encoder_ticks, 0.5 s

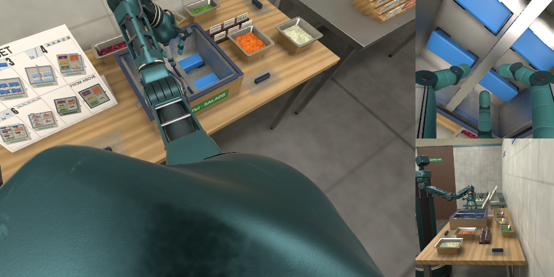R joints -54 62 57 -46 -100 -121, 504 419 154, 11 -4 -99, -92 37 -12, 47, tips 0 -32 152, 27 16 152, -27 16 152. Torso joints 573. Base. Camera 82 29 645, 35 20 -91, 49 -87 0
1436,2754,2697,1526,912,674,47,0,-32,152,27,16,152,-27,16,152,573,0,0,2048

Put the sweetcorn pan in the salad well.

1429,2768,2694,1598,1063,518,48,0,-33,152,28,16,152,-28,16,152,573,0,0,2048
